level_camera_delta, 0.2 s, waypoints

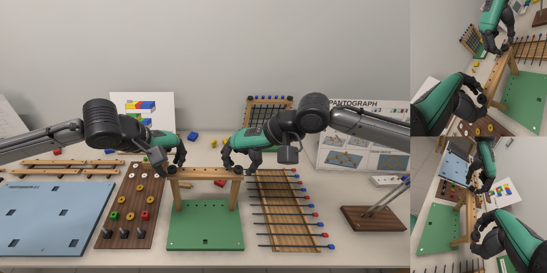R 91 357 299, 0 100 1, -88 0 48, 35, tips 15 22 124, 24 72 125, 6 72 125, -10 41 62, -21 39 57. L -90 356 299, 0 100 0, -59 0 -81, 35, tips 15 -22 124, 24 -71 125, 6 -71 125, -10 -41 63, -22 -39 55. Base. Head 0 35. Camera 1355, 0 64 77, 100 0 0

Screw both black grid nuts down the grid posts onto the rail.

R500501501499455500500t500500500i500500500m500500500r500500502l500500502 L501501500500454500501t500501500i500500500m500499500r500500502l501500502 B500500500
